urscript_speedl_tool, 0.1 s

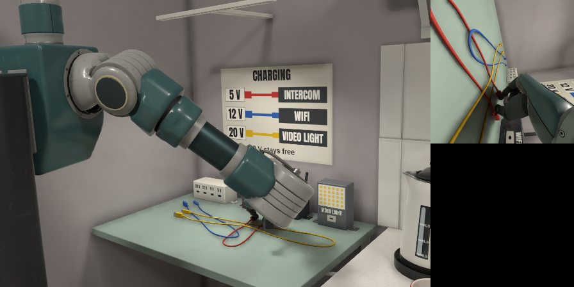R 115 438 1220, 16 75 65, -84 -23 48, 4, tips 15 33 125, 16 60 126, 6 44 75, -10 40 66, -22 39 60. Base. Camera 455, -1 17 99, 100 5 0

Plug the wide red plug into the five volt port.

speedl(in_tool([0.000, 0.000, 0.000, 0.00, 0.00, 0.00]), a=5)
rq_move(246)
set_thumb([-0.009, 0.014, -0.001])
set_index([0.001, -0.015, -0.001])
set_middle([0.000, 0.000, 0.000])
set_ring([0.000, 0.000, 0.000])
set_little([0.000, 0.000, 0.000])
set_base([0.000, 0.000, 0.00])
